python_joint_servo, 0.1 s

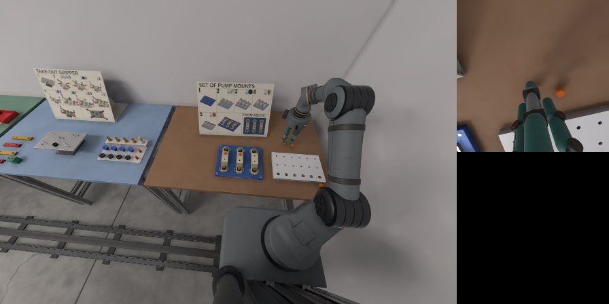R joints 55 -57 47 83 -15 59 -44, 586 -112 897, 0 1 -100, 50 -87 -1, 27. Torso joints 763. Base. Head 5 56. Camera 11 174 1585, 56 5 -83, 9 -100 0
arm.servo_j([0.960, -0.993, 0.813, 1.442, -0.263, 1.033, -0.776])
arm.gripper.move(0.027)
torso.move(0.763)
base.move(0.000, 0.000, 0.000)
head.move(0.086, 0.977)

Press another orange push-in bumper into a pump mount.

arm.servo_j([0.962, -0.992, 0.814, 1.442, -0.268, 1.026, -0.772])
